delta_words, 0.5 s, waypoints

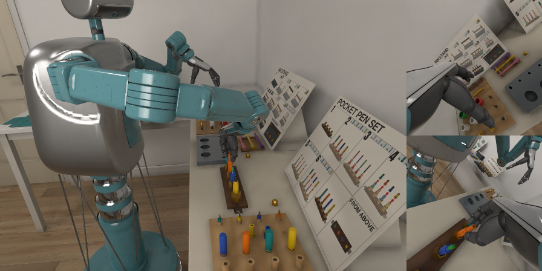R 60 397 738, 0 100 7, -34 -6 94, 19, tips 15 30 124, 23 64 126, 7 64 125. L -14 267 1147, 0 100 0, -100 0 -3, 96, tips 15 12 123, 21 -106 124, 4 -106 125. Base. Camera 492, -3 40 92, 100 7 0

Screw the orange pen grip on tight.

R right 2 away 3 ccw 61 open 1t499500500i501500500m500500500 L right 0 B500500500
